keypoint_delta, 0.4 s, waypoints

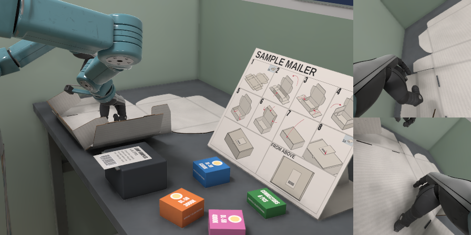R -185 521 1273, 0 100 1, 45 -1 89, 73, tips 15 -14 122, 15 104 124, 6 44 75. L -279 450 1494, -5 99 -10, -54 -11 -83, 22, tips 16 -21 106, 17 -72 107, 6 -43 73. Base. Camera 533, 0 36 93, 100 0 0

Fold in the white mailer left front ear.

R499518499505498509492501483t505521505i502485503m500500500 L529530554514496479493501497t500502500i500498500m500500502 B500500500
